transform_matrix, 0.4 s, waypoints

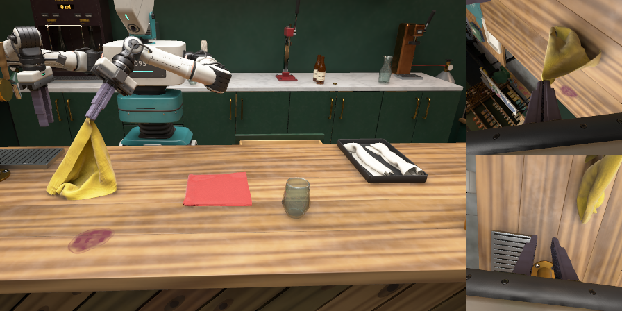R 516 -220 1111, 0 0 -100, 100 7 0, 29. L 601 -27 1159, 66 -35 -66, -40 59 -70, 2. Base. Camera 1569 420 1463, -91 -2 -40, -3 100 1
right matrix: -0.075 0.997 -0.004 0.516 0.997 0.075 0.002 -0.220 0.002 -0.003 -1.000 1.111; gripper: 0.029
left matrix: -0.639 -0.396 0.660 0.601 -0.728 0.589 -0.351 -0.027 -0.249 -0.705 -0.664 1.159; gripper: 0.002
base: 0.000 0.000 0.000

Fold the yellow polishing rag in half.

left matrix: -0.514 -0.480 0.711 0.585 -0.831 0.483 -0.276 0.006 -0.211 -0.733 -0.647 1.194; gripper: 0.001
